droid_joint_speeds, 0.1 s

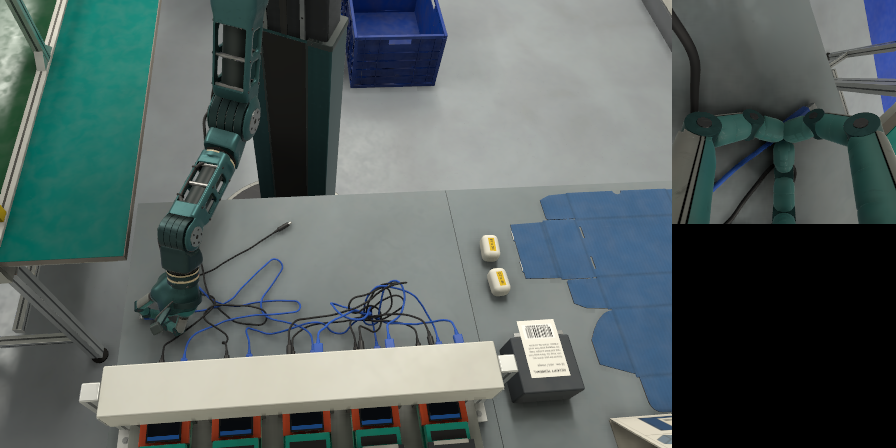R joints -3 14 74 11 -54 108, 551 -27 5, 27 -45 -85, -52 -81 26, 3, tips 0 -8 136, 6 3 136, -13 8 135. Torso joints 735. Base. Camera 838 427 1086, -50 -15 -85, -35 94 4

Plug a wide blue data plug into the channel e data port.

[0.00, 0.00, 0.00, 0.00, 0.00, 0.00, 1.00, 0.000, 0.000, -0.009, -0.010, 0.000, -0.010, 0.000, 0.000, 0.000, 0.000, 0.000, 0.000, 0.00]
